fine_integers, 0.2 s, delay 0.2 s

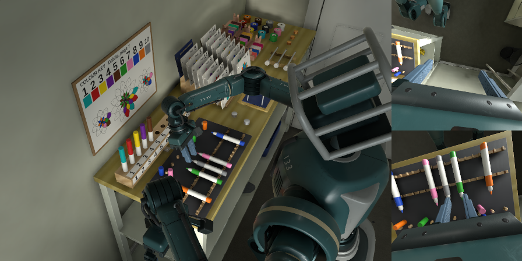R 463 -70 77, -31 1 -95, 0 100 1, 28. L 295 342 259, 0 0 -100, 0 100 0, 110. Base. Camera 61 661 1022, 33 -63 -70, -88 -47 0
46262,-7002,7750,-20,-28248,-117,2822,29497,34249,25898,8,-31416,4,11000,0,0,0

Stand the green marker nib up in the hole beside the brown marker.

40345,-5956,5358,-10,-25420,-127,2822,29493,34248,25887,4,-31416,2,11000,-14,-20,0
